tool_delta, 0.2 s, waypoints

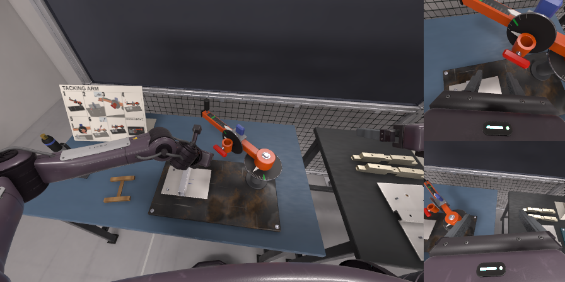R 429 314 292, 6 67 74, 99 -11 2, 110. L -33 578 403, 24 79 56, 92 0 -39, 54. Base. Head -5 50. Camera 767, 0 77 64, 100 0 0

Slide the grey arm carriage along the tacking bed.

R500499498500500500500 L545524500492500511500 B500500500
